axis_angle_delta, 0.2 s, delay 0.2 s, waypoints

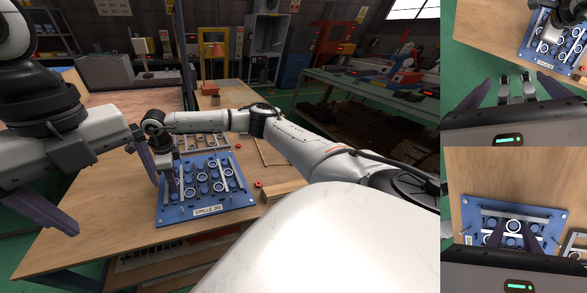R 512 -170 882, 0 0 -100, 87 -49 0, 45. L 372 -22 1093, 0 0 -100, 0 -100 0, 128. Base. Head -43 39. Camera 132 -59 1344, 57 -53 -63, -68 -73 0

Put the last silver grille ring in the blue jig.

right position: 0.0 0.0 0.3
left position: 0.0 0.0 0.0
base: 0.0 0.0 0.0
